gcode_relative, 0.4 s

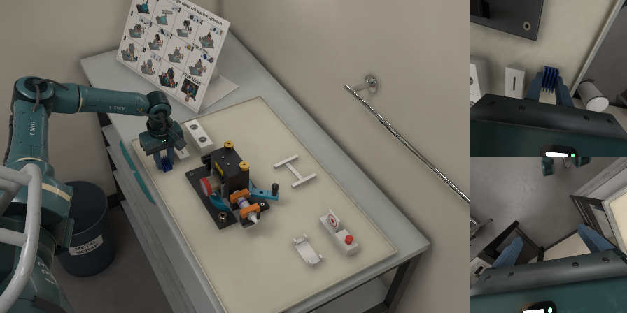R 371 -189 1167, 0 0 -100, 0 100 0, 110. L 252 631 870, -1 -1 -100, -89 -45 1, 26. Base. Camera 386 -375 1935, 5 69 -72, 100 -6 0

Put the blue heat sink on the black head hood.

T2 G91 G1 X2.8 Y-0.9 Z45.3 A0.0 B0.0 C0.0 S0.5
